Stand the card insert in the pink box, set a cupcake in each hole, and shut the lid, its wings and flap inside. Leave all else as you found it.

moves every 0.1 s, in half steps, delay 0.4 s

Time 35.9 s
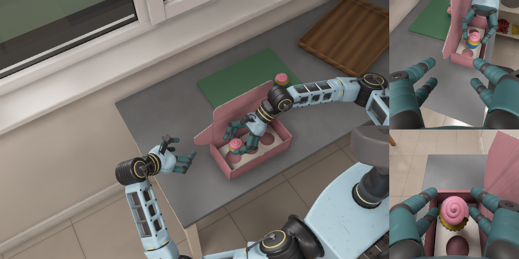C559 R518777399433564462450500587049t519467631i519532631m481532631r481467631e630750430 L475752380553563557573500432055t519536631i519464631m481464631r481536631e475754288

R497542505
R497560505500502500500
R499576504
R501582504m500496500
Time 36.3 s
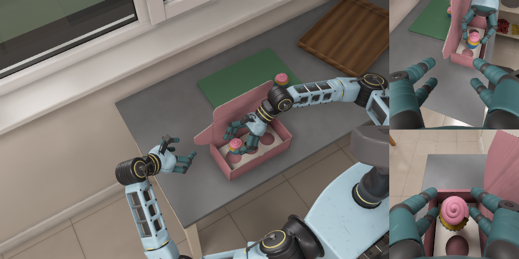C559 R517779399433564462450500587049t519467631i519532631m481532631r481468631e630751430 L475752380553563557573500432055t519536631i519464631m481464631r481536631e475754288

R502574502500500500500
R504560499r500504499
R504540499
R504524499
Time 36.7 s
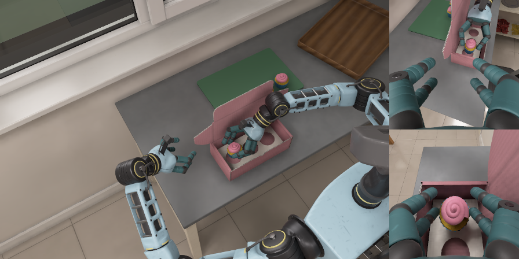C559 R517791400433564462451500587049t519467631i519532631m481533631r481468631e630756428 L475752380553563557573500432055t519536631i519464631m481464631r481536631e475754288

hold
hold
hold
R502500500t500489500i500512500m500508500r500491500
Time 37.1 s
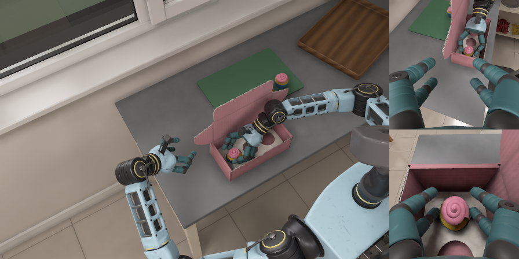C559 R517799400433564462451500587049t519467631i519532631m481533631r481468631e630759427 L475752380553563557573500432055t519536631i519464631m481464631r481536631e475754288

Rm500510500r500489500
Rt500491500m500512500r500488500
Rm500510500r500490500
Rm500508500r500493500
Rm500506500r500495500
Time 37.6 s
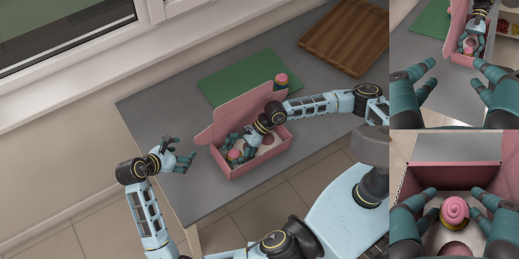C559 R517800400433564462451500587059t519462631i519537631m481535631r481465631e630759427 L475752380553563557573500432055t519536631i519464631m481464631r481536631e475754288

Rr500499500
Rr500502500
R502498500r500503500
R502496500m500501500r500503500
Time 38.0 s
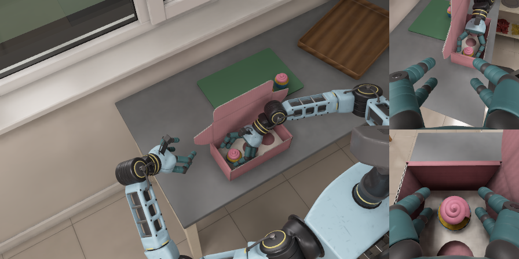C559 R517800400433564462451500587071t519456631i519544631m481545631r481454631e630759427 L475752380553563557573500432055t519536631i519464631m481464631r481536631e475754288

R502486500m500500499
R502468498m500498500
R508444499500502500500m500497500
R518420501500506500500m500497500
R542410507500510500500
